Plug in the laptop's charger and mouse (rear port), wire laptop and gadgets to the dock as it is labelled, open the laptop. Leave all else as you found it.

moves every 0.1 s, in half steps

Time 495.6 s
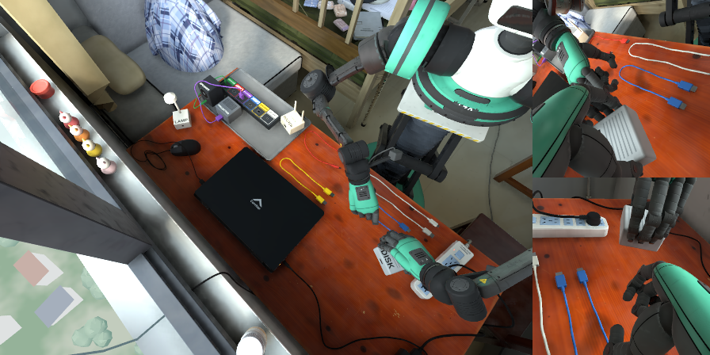C566 R576700311538593502505500400020t517523606i517571608m506544575r490541566l479539559e537680414 L585688274501600501532500405069t515491625i521407625m504406625r488406621l472411609e657624293

B512543501
B510537501
L499496502 B509530501
B507524501
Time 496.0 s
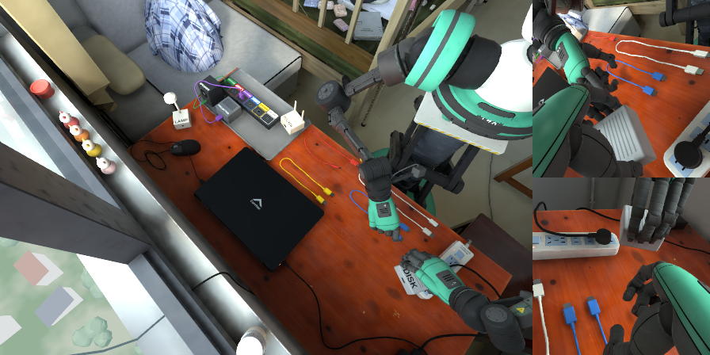C566 R588700299538593502505500400020t517523606i517571608m506544575r490541566l479539559e549680402 L598688262501600501532500405069t515491625i521407625m504406625r488406621l472411609e669624282

R497498503500500500500 B505518500
B503511500
hold
hold
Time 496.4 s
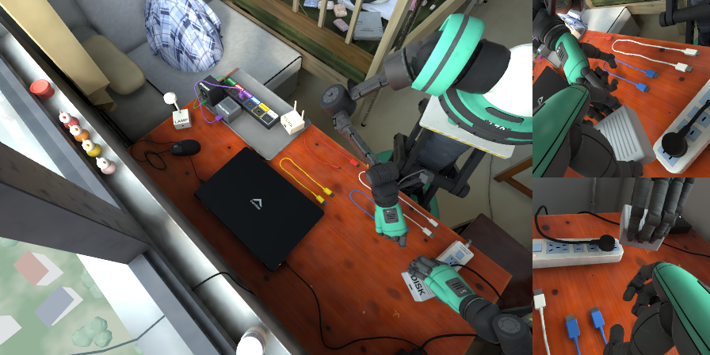C566 R592700295537593502505500400020t517523606i517571608m506544575r490541566l479539559e552680398 L602688258501600501532500405069t515491625i521407625m504406625r488406621l472411609e673624278

R497504503
R496528505
R496552505500502500500
R496542505
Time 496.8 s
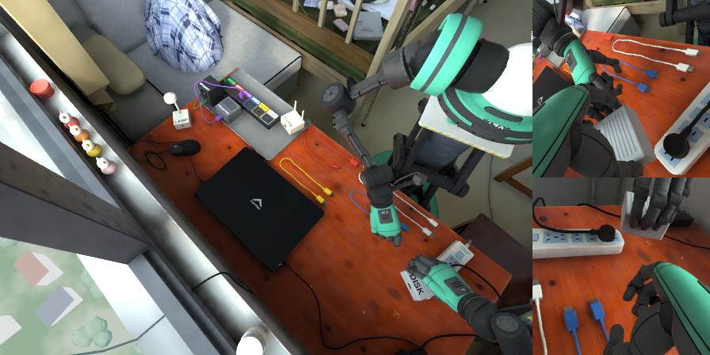C566 R591707296538593502505500400020t517523606i517571608m506544575r490541566l479539559e553681400 L601688259501600500532500405069t515491625i521407625m504406625r488406621l472411609e673624278

hold
hold
hold
R513506500500504500500t499498500i499502500
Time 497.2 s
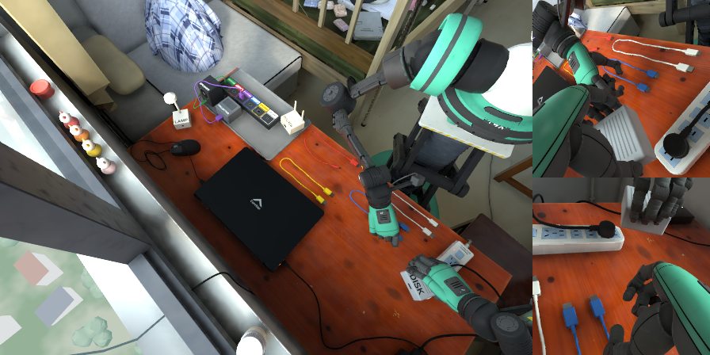C566 R590708297538593501505500400020t517523606i517571608m506544575r490541566l479539559e553681401 L601688259501600500532500405069t515491625i521407625m504406625r488406621l472411609e673624278

R524516497500508500500
R530526497500512500500
R530532497500512500500t500499500i500501500
R524530497500508500500
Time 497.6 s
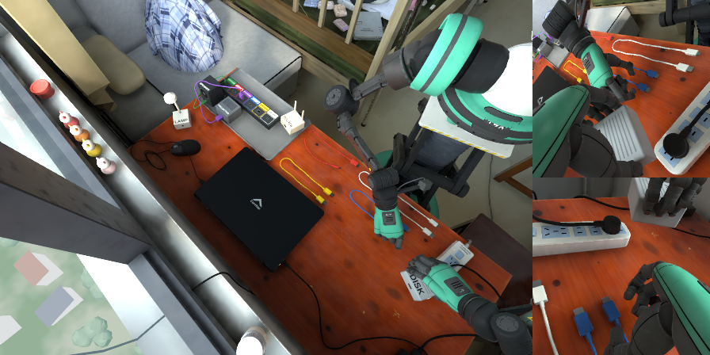C566 R597713296538592499497500400023t516521606i516573608m506544575r490541566l479539559e557684401 L601688259501600500532500405069t515491625i521407625m504406625r488406621l472411609e673624278

R513528500499504502500
R502522501
R500518500
R500512500
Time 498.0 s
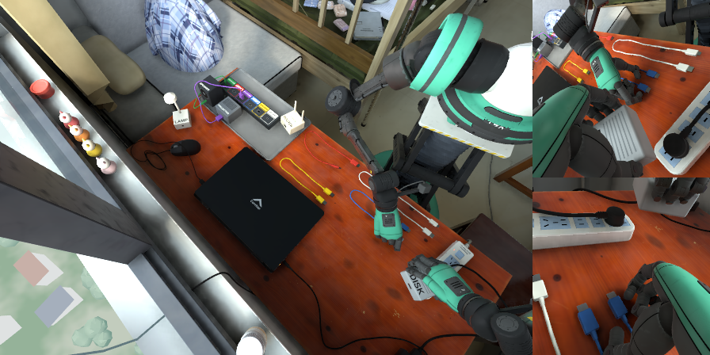C566 R597718295537593498495500400023t516521606i517573608m506544575r490541566l479539559e559686402 L601688259501600500532500405069t515491625i521407625m504406625r488406621l472411609e673624278

R500508500
R499504502
R499504502
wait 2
R501504503501514498500
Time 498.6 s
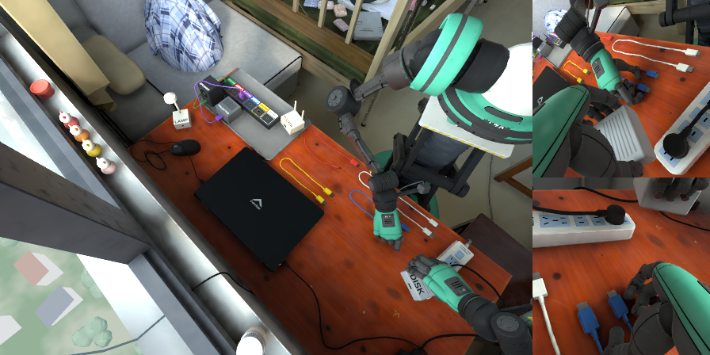C566 R597718295537593498495499400023t517521606i517573607m506544575r490541566l479539559e559686402 L601688259501600500532500405069t515491625i521407625m504406625r488406621l472411609e673624278

R501504503501528498500t500500501
R503504503500534500500
R503504503502534501500t500499501
R503504503502534501500
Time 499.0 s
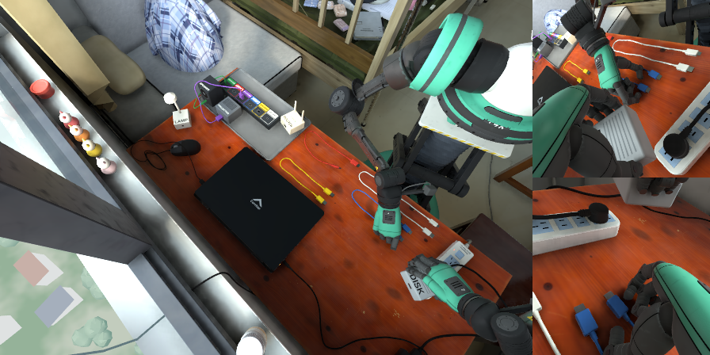C566 R597718295537593490474500403023t516521606i517573607m506544575r490541566l479539559e563689405 L601688259501600500532500405069t515491625i521407625m504406625r488406621l472411609e673624278

R501504503500534500500t500499501
R501504503500534500500i499501501
R502504501500534500500t500499502
R504504501499534502500
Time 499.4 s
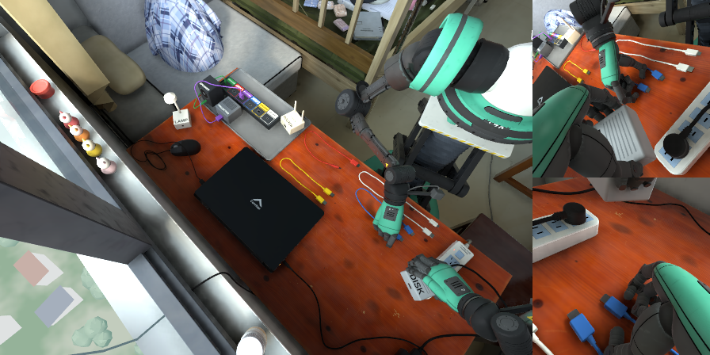C566 R597718295534592483455500411023t516521606i516573608m506544575r490541566l479539559e570694406 L601688259501600500532500405069t515491625i521407625m504406625r488406621l472411609e673624278

R503504503499534502500
R503504503500534500500
R504504501500532500500t501498501
R504504501500520500500
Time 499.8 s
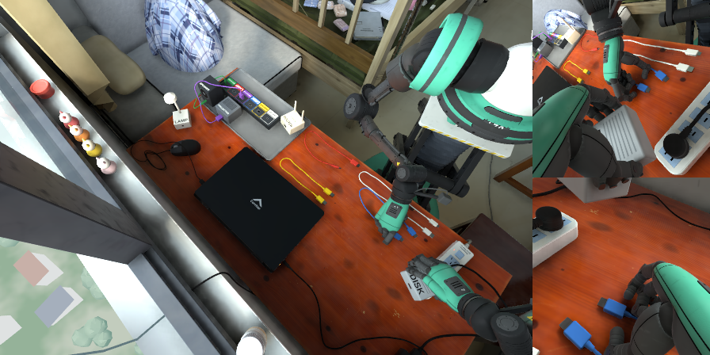C566 R597718295529592475435500424023t516521607i516574608m506544575r490541566l479539559e579698406 L601688259501600500532500405069t515491625i521407625m504406625r488406621l472411609e673624278

hold
Ri500500499
hold
Rt500502500i500497500 Lt505441476
R501504498503498499500t500505500i500495500
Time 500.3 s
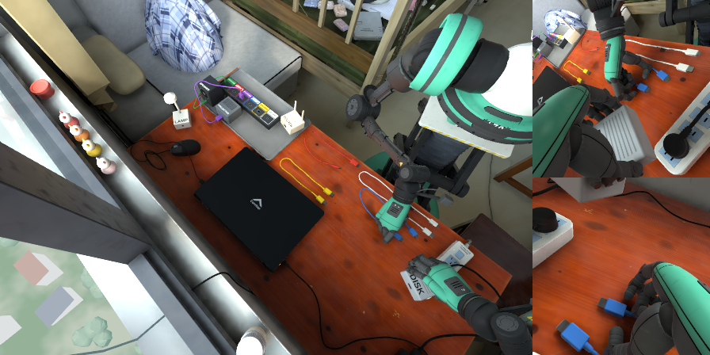C566 R597718295528592474431500428022t517521607i517572608m506544575r490541566l479539559e580698406 L601688259501600500532500405069t515491625i521407625m504406625r488406621l472411609e673624278

R501504496
R499504496503498499500i500495500
Ri501495500
R500504500t500502500
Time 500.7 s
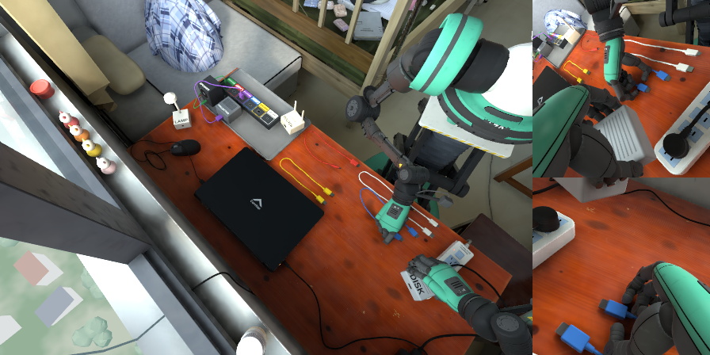C566 R597718295529593475432502427016t517525607i517567607m506544575r490541566l479539559e579698404 L601688259501600500532500405069t515491625i521407625m504406625r488406621l472411609e673624278

Rt500503500i501495500
Rt500504500i500495500
Rt500504500
Rt500504500i500496500
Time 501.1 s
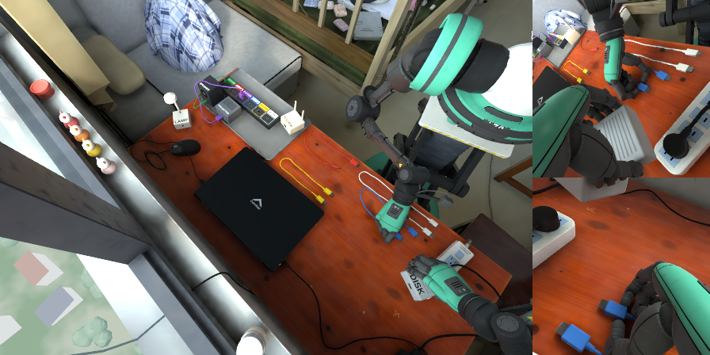C566 R597718295529593475432502427010t518528606i518562607m506544575r490541566l479539559e579698404 L601688259501600500532500405069t515491625i521407625m504406625r488406621l472411609e673624278

Rt500504500i501496501
Rt500504500i501496501
Rt500501500i500500501
Rt500504498i500496498m500500499r500500499
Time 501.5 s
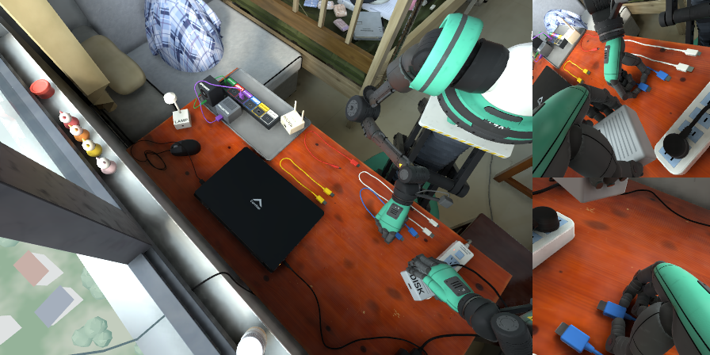C566 R597718295529593475432502427006t518531607i519559608m506544575r490541566l479539559e579698404 L601688259501600500532500405069t515491625i521407625m504406625r488406621l472411609e673624278

Rt501510495i502490494m500500497r500500497l501501498
Rt502516492i503485491
Rt501515492m500500497r500500497l501500497
R500494500t501517491i503483490m500500497r500500497l500500498 L501498503
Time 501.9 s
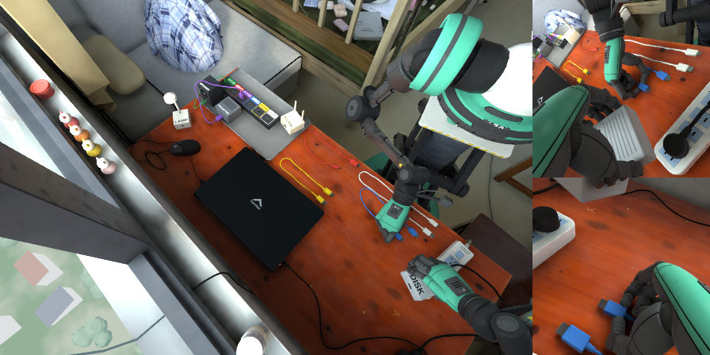C566 R597718295529593475432502427005t519532606i518559608m506544571r490541563l479539557e579698404 L601688259501600500532500405069t515491625i521407625m504406625r488406621l472411609e673624278

R497470497500496500500m500500497l500500498 L502498507500502500500
R486446485500490500500t501516491m500500497r500500497l500500498 L501496509500504500500
R471438466500478500500t500511494i503488493m500500497l500501498 L501496511500506500500
R457444451500468500500t500507496i502491495m500500497r500501497l500501498 L502496513
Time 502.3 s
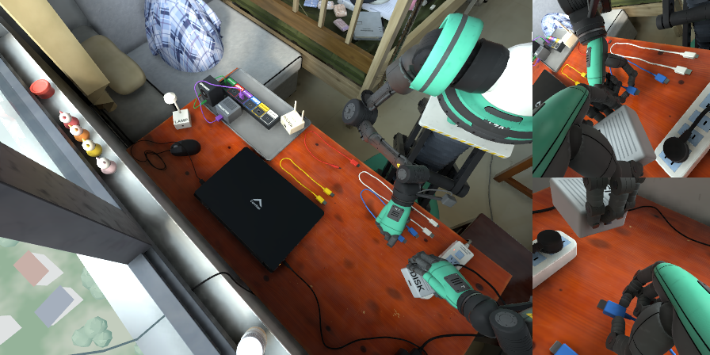C566 R593708290531593479440502420004t518532607i520559608m506544567r490540560l478540554e576697399 L602688261501600500529500404069t515491625i521407625m504406625r488406621l472411609e673624278

R450454445498462499500m500500497r500501497l500501498 L502498513500504500500
R450460445498462499500t500509495i500489493m500500497l500501498 L501496509500504500500
R452464445498462499500t500511494i501487492r500501498l500501498
R452464445498464499500t501513493i503485491m500501498 L501498503
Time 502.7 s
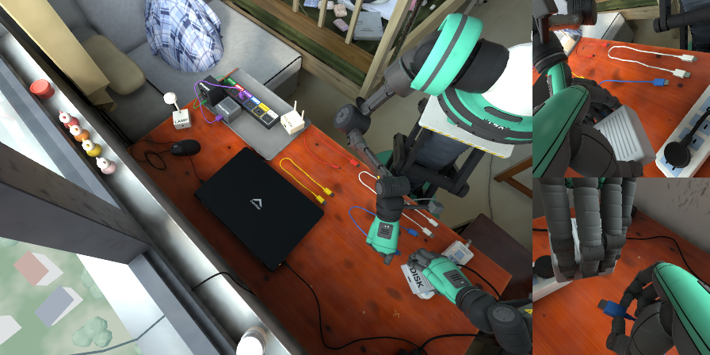C566 R584700278536593488465501406005t518532607i518559608m506544564r490542557l478542551e566691386 L602688262501600500527500404069t515491625i521407625m504406625r488406621l472411609e674623277

R454466446498464499500t501515492i504484490r500501499
R460470446498462499500t501516491i504483489r500501499
R470474449498462499500
R479480452498464499500
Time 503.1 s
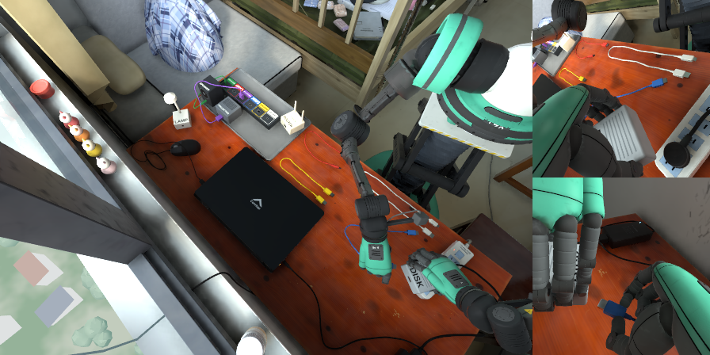C566 R576695267538592497492501400005t519532607i518559608m506545563r490543556l478542551e561683373 L602688262501600500527500404069t515491625i521407625m504406625r488406621l472411609e674623277

R485484455497464501500
R489486455497462501500
R491486455497462501500
R494490460498466499500
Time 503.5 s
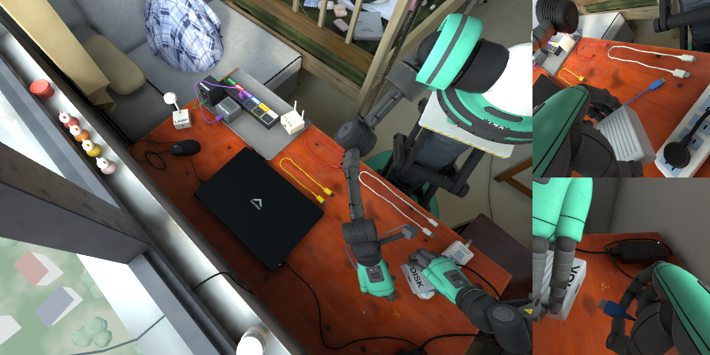C566 R574692258538592507519499402005t519532607i518559608m506545563r490543556l478542551e561674359 L602688262501600500527500404069t515491625i521407625m504406625r488406621l472411609e674623277

R497492470498474499500
R500494481497482501500
R500496492 L499496502
Rt500515491
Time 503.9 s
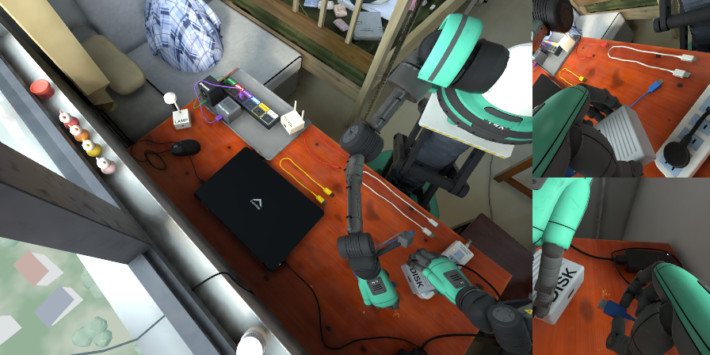C566 R574691254537593510530499405005t519532607i518559608m506545563r490543556l478542551e563668351 L602688262501600501527500404069t515491625i521407625m504406625r488406621l472411609e674623277

R500500500t500511495i503487493
Rt499507497i502491495m500500499
hold
hold
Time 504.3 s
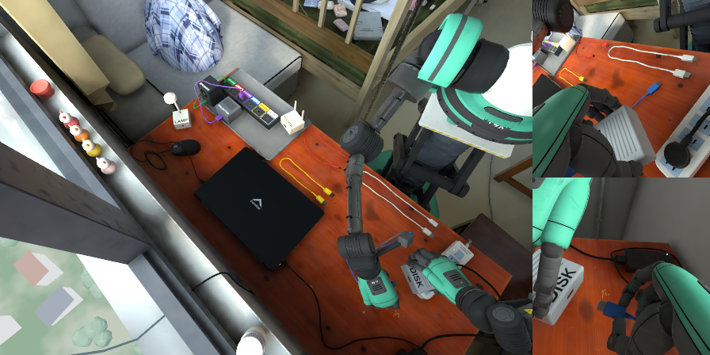C566 R574691254536593510530498405005t517532607i519559608m506545562r490543556l478542551e563668351 L602688262501600501527500404069t515491625i521407625m504406625r488406621l472411609e674623277

Re483488507
Re467474513
R499496502e462466515
Re464464514
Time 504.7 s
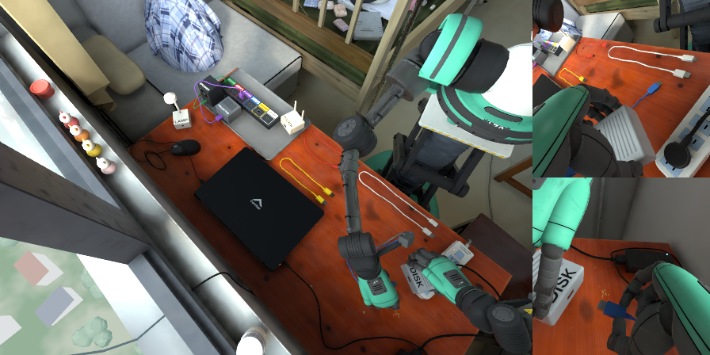C566 R574691254536593510530499405005t517532607i519559608m506545562r490543556l478542551e557664353 L602688262501600501527500404069t515491625i521407625m504406625r488406621l472411609e674623277

Re467460511
Re470460509
R498498499t501507496i502490494m500500501e474458509
Ri501491495e477458506
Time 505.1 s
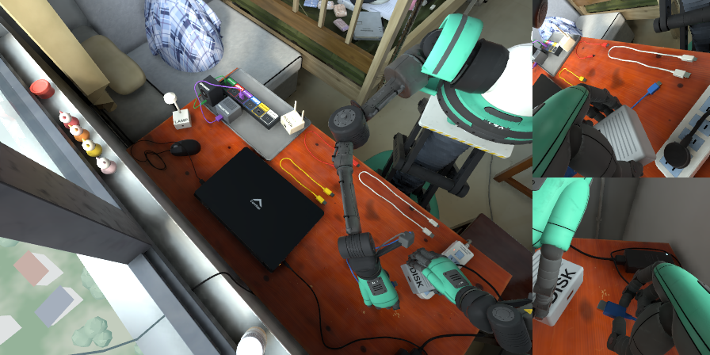C566 R574691254536593510530499405005t518532607i519559608m506545562r490543556l478542551e551655355 L602688262501600501527500404069t515491625i521407625m504406625r488406621l472411609e674623277

Re480456504
Re484456503
R500496500498500499500e487456502
Re489456501
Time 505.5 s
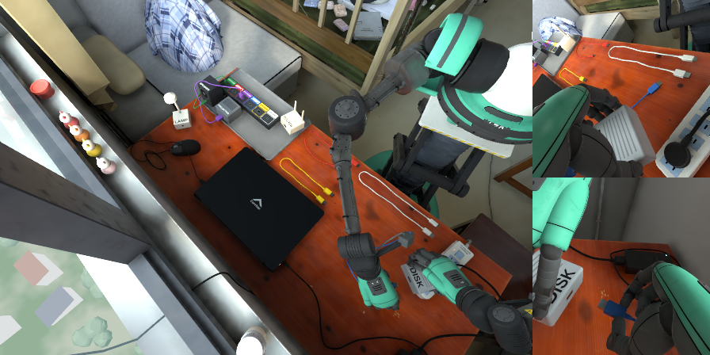C566 R574691254536593510530498405005t518532607i518559608m506545563r490543556l478542551e548646356 L602688262501600501527500404069t515491625i521407625m504406625r488406621l472411609e674623277

hold
R499498502e496486499
hold
hold
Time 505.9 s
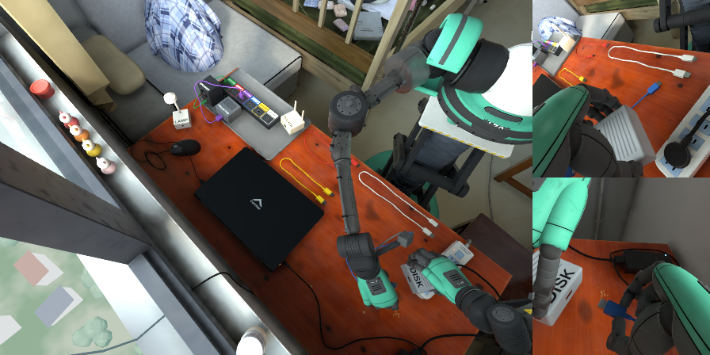C566 R573691254537593510530498405005t518532607i518559608m506545563r490543556l478542551e547642356 L602688262501600501527500404069t515491625i521407625m504406625r488406621l472411609e674623277

hold
R511502504499498502500
R521504507499496502500
R530504511497494501500
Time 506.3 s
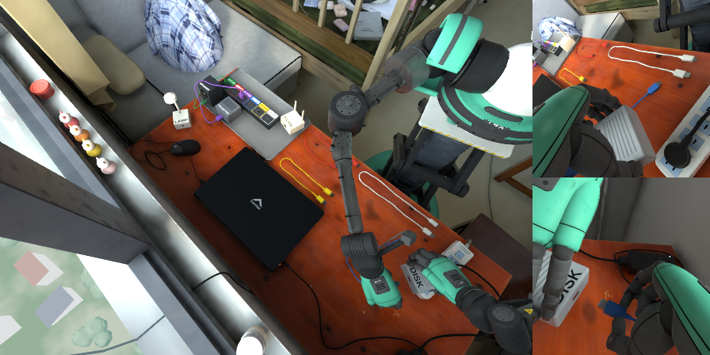C566 R576692255536593510532498405005t518532607i518559608m506545563r490543556l478542551e546642356 L602688262501600501527500404069t515491625i521407625m504406625r488406621l472411609e674623277

R532504512497494501500
R530502511
R523500507
R513500504
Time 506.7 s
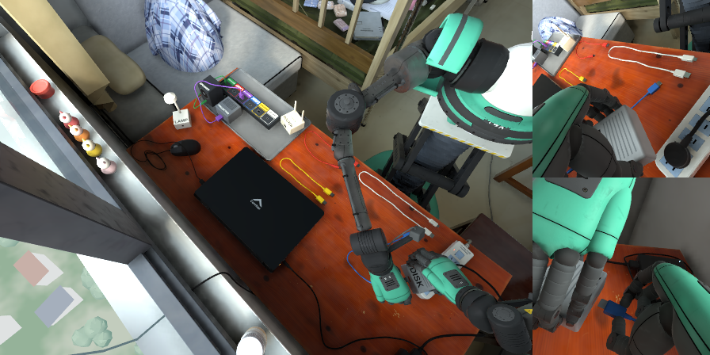C566 R582693257535593510534497406005t518532607i518559608m506545563r490543556l478542551e545642358 L602688262501600501527500404069t515491625i521407625m504406625r488406621l472411609e674623277

hold
hold
hold
R502498501499500502500
R504498501
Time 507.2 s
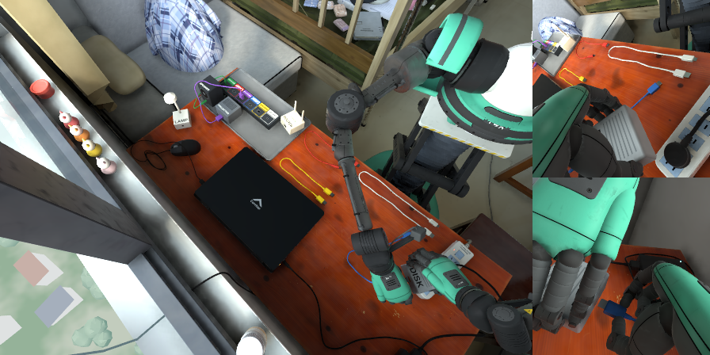C566 R582693257534593510534497406005t518532607i518559608m506545563r490543556l478542551e545642358 L602688262501600501527500404069t515491625i521407625m504406625r488406621l472411609e674623277

R504498501499500502500
R504498501499500502500
R506498502
hold
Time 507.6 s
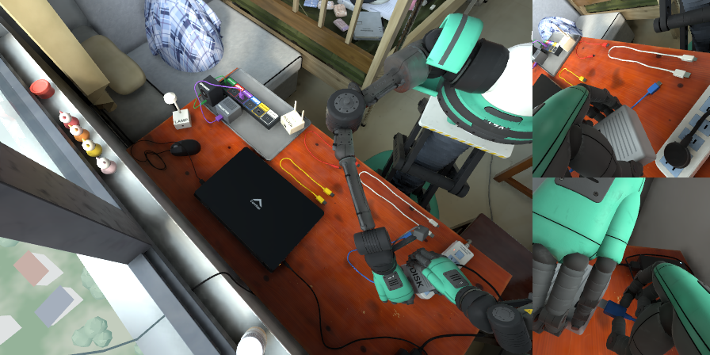C566 R583693257533594509534497406005t518532607i518559608m506545563r490543556l478542551e545642358 L602688262501600501527500404069t515491625i521407625m504406625r488406621l472411609e674623277

R504498501
R504498501
R506498502498500499500t500506497i502490494
hold
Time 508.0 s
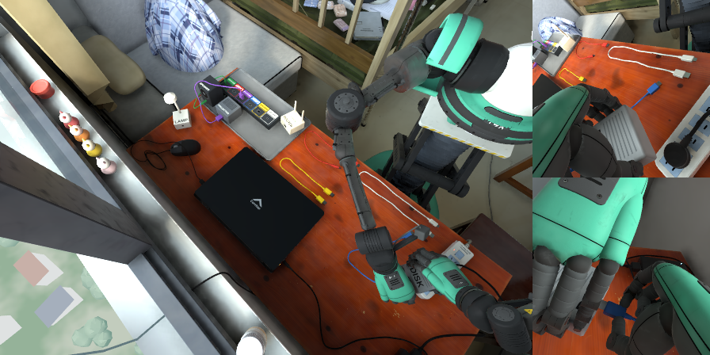C566 R584692257534594509534497406005t518532607i518559608m506545563r490543556l478542551e545642358 L602688262501600501527500404069t516491625i521407625m504406625r488406621l472411609e674623277

R505498504496500499500
hold
R505500504500500500500t500507496
R506500502506500502500t500509496i502488493
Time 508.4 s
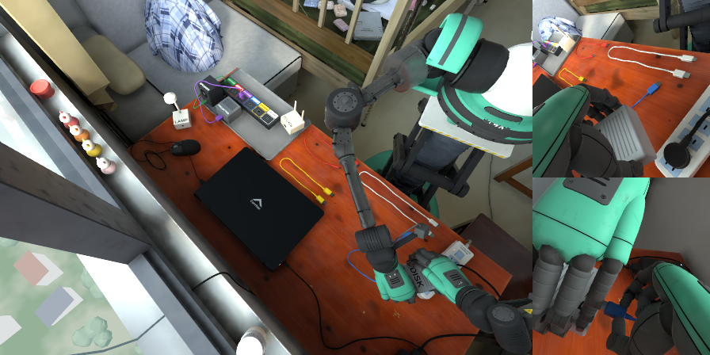C566 R584692258534594508534496406005t518532607i518559608m506545563r490543556l478542551e545642359 L602688262501600501527500404069t516490625i521407625m504406625r488406621l472411609e674623277

R506500500508500502500t500511495i503487492
R506500500t500513494i503485491 L500498500499500502500
R506500502500500500500t501514492i503484489
R505500504496498499500t502516492i501483488
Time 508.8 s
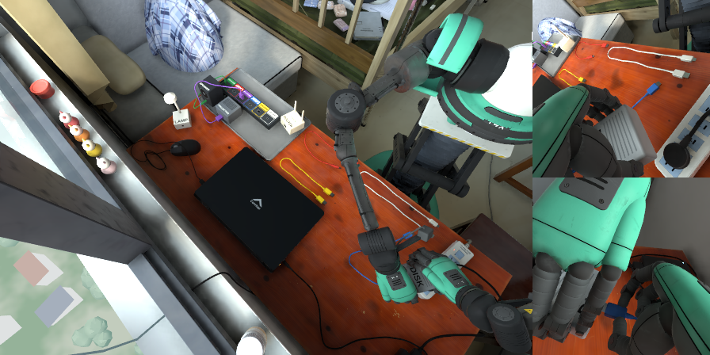C566 R585693258533594510533499406005t517532607i520559608m506545563r490543556l478542551e545642358 L602688263501600501527500404069t516490625i522407625m504406625r488406621l472411609e674623277

hold
R503500503498500499500
Rt503516491
R504500501
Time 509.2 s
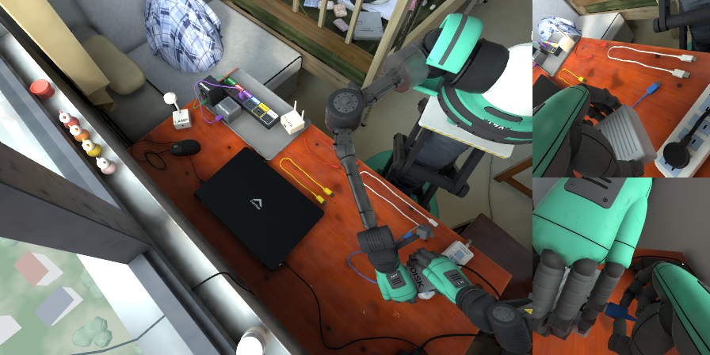C566 R585692258534594509534497406005t517532607i518559608m506545563r490543556l478542551e545642359 L602688262501600500527500404069t516490625i522407625m504406625r488406621l472411609e674623277

hold
hold
Rt505524485i506476482
R504500501t505529479i507473476
R506502502498500499500i507472476
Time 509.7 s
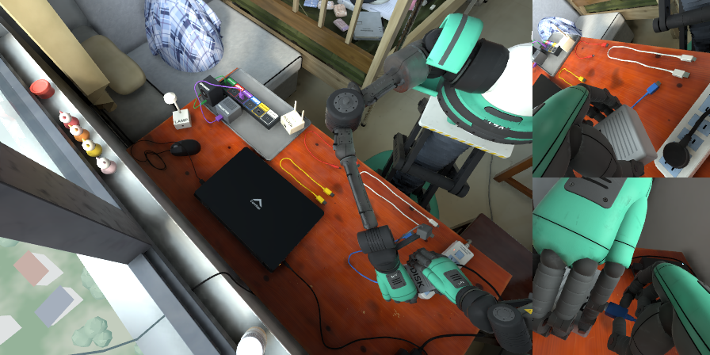C566 R585692258534594509534497406005t517532607i518559608m506545563r490543556l478542551e545642358 L602688262501600500527500404069t517490625i522407625m504406625r488406621l472411609e674623277

R506502502494500498500t505531478
R506502502492500498500i507471475
R505500504494500498500
R507500504
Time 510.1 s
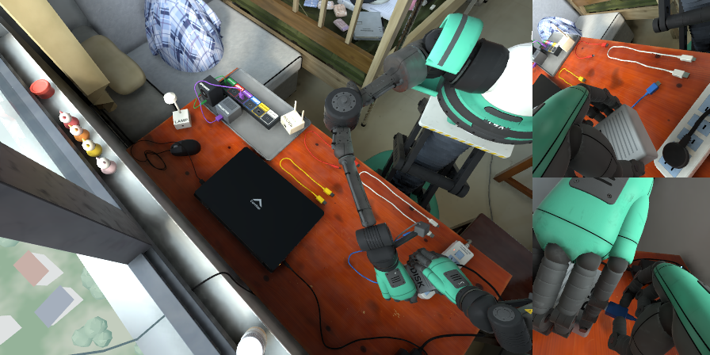C566 R585693258535594505533492406004t517533607i518560608m506545563r490543556l478542551e544643360 L602688262501600500527500404069t517490625i522406625m504406625r488406621l472411609e675623277

R508500502502500501500
R508502500508500502500
R508500500511498504500
R508500502511498504500 Lt501441476
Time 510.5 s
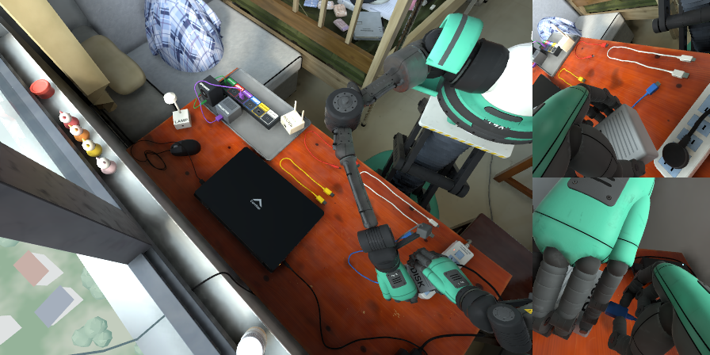C566 R585693258534594509533497406004t517533607i518560608m506545563r490543556l478542551e545642359 L602688263501600501527500404069t518490625i522406625m504406625r488406622l472411609e675623277

R508500502510500503500
R508500502504500501500
R510500503498498499500
R509500505494498498500
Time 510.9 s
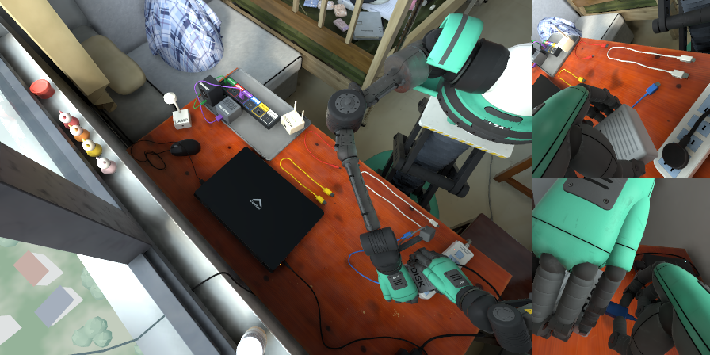C566 R585693258533594511533500406004t517533607i518560608m506545563r490543556l478542551e545642358 L602688263501600501527500404069t518490625i522406625m505406625r488406621l472411609e675623277

R509500505492500498500e493498510 Lt499441476i499537496
R508500502494500498500
R508500502
hold
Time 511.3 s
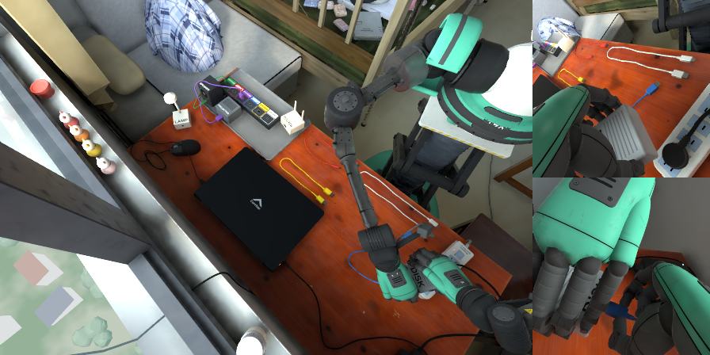C566 R585693258534594508533496406004t517533607i518560608m506545563r490543556l478542551e544642359 L603688263501600501527500404069t517490625i522406625m505406625r488406621l472411609e675623277

hold
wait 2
R508500502501498498500
R510502503501498496500
R510504501500498494500
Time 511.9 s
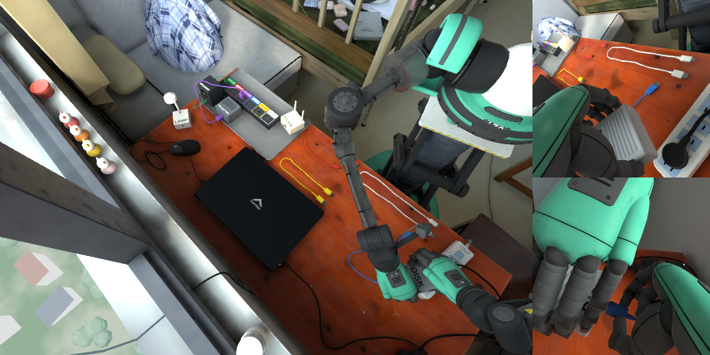C566 R585693258535593508533496406004t517534607i518560608m506545563r490543556l478542551e544642359 L603688263501600501527500404069t517490625i522406625m505406625r488406621l472411609e675623277

R510502501499500491500
R510502503501500490500
R510502503506498494500
R511502504506498494500
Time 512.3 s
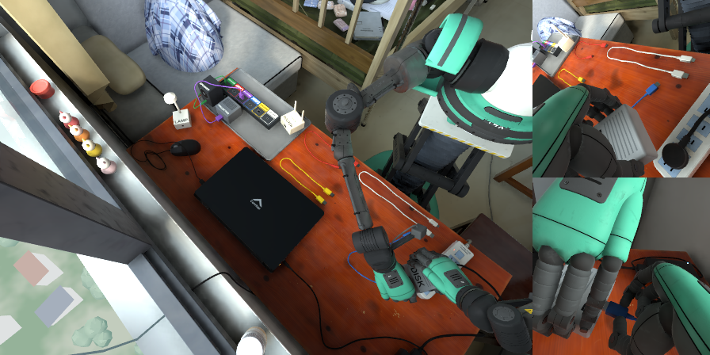C566 R586693258541591510533496406004t517534607i518560608m506545563r490543556l478542551e545644359 L603688263502600501527500404069t517490625i522406625m505406625r488406621l472411609e675623277

R512502502499498496500
R511502504
R511500504503500499500t507529477 Lt499441476r501510500
R511500504
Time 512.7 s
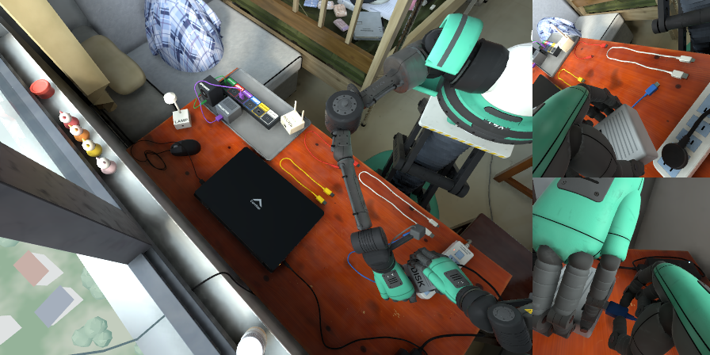C566 R586694259542590510533496406004t517534607i518560608m506545563r490543556l478542551e545645359 L603688263502600501527500404069t517490625i522406625m505406625r489406621l472411609e675623277

hold
R514500502498498499500
hold
R511498504
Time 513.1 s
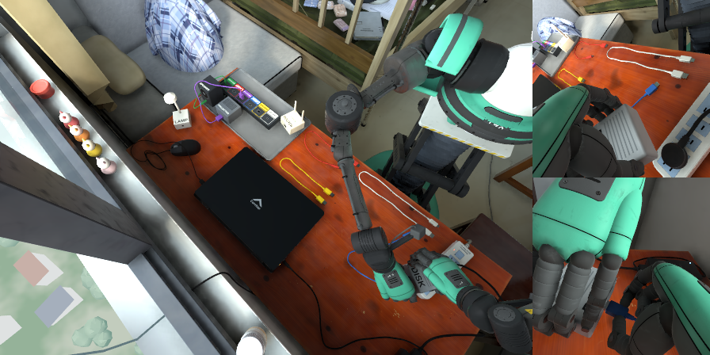C566 R587694259543590510533495406004t518534607i518560608m506545563r490543556l478542551e545645359 L603688262502600501527500404069t517490625i522406625m505406625r489406621l472411609e675623277

R500498500500500500500 L500498500500500500500
hold
hold
hold
hold
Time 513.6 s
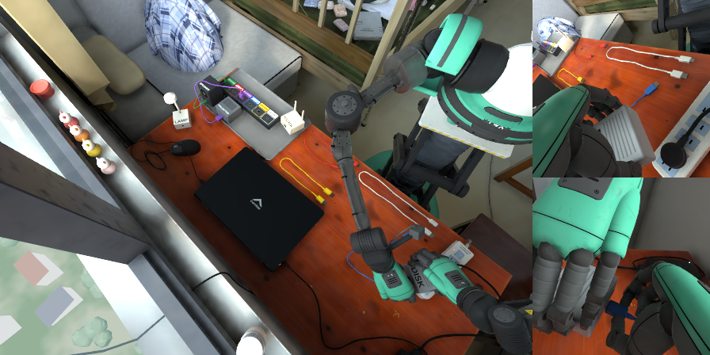C566 R586694258543590510533495406004t520534607i518560608m506545563r490543556l478542551e545645359 L603688262502600501527500404069t514490624i522407625m505406625r489405621l472411609e675623277

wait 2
R504498501
R506498502
R508498502
R510498501 Lt504441476i498536496r500511501
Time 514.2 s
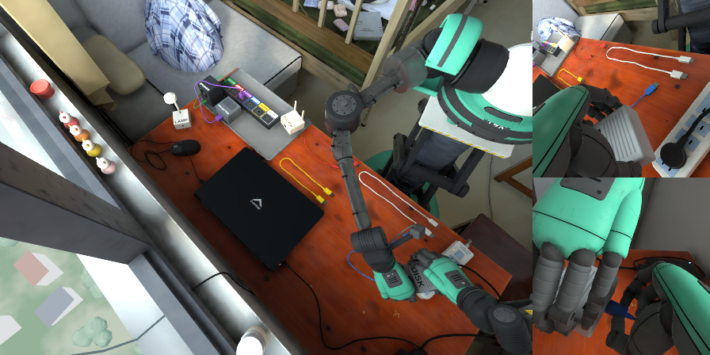C566 R586694259543590510533494406004t519534607i518560608m506545563r490543556l478542551e545645359 L603688262502600501527500404069t513490624i522407625m505406625r489405621l472411609e675623277

R512500502503498499500
R514500502
R514498502501498498500
R515498505501498498500
